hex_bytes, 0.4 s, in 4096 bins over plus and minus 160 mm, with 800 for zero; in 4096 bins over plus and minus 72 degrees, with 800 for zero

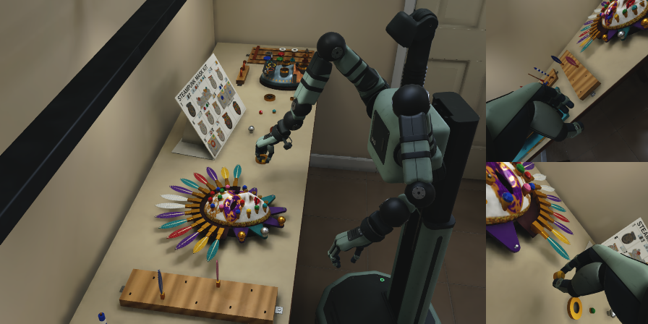R 63 1138 1567, 0 100 0, -97 0 24, 4, tips 13 29 105, 13 53 105, 5 38 54, -8 35 49. L 251 1010 950, 0 100 0, 100 0 -7, 27, tips 13 -20 104, 18 -58 105, 3 -59 105, -10 -59 102. Base. Camera 1249, -1 59 81, 100 1 0

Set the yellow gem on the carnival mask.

D228047687FA8037C5FFF8008008008008008008008008008008008008047FF7FE800800800AC6800800800800800800800800800800800800800800800
